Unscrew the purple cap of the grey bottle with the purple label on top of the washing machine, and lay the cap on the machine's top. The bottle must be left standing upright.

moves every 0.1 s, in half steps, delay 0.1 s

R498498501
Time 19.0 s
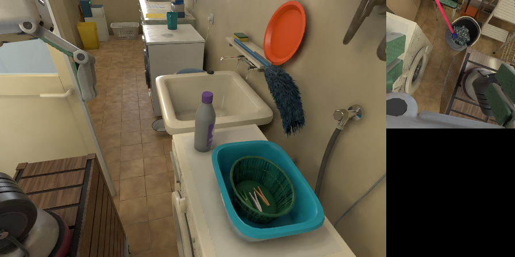C539 R453533306520590462405508469112

R502498508506508494500
R510500517514518489500
R518500531524530481500
R527500542534542475500
R536500553541554471500
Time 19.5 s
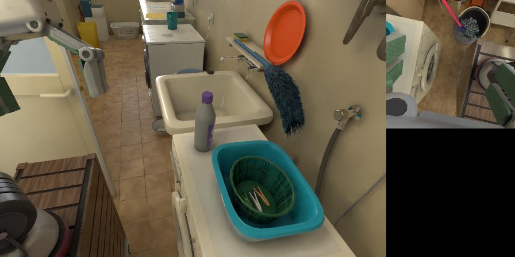C539 R456534311523592470403520486112

R543500561548562471500
R547498567552566474500
R548496569553566476500
R550496573555568479500
R551496574555570483487
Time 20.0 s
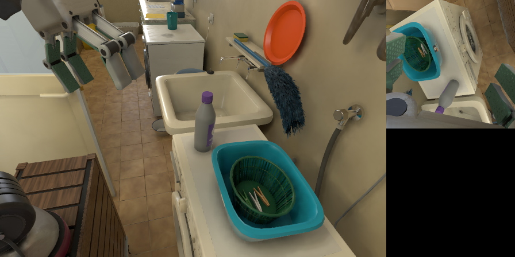C539 R468534327534594495420532551112

R550496577557570490500
R549498578555570495474
R548500581556570500500
R548502581554570505473
R546506582553572510500
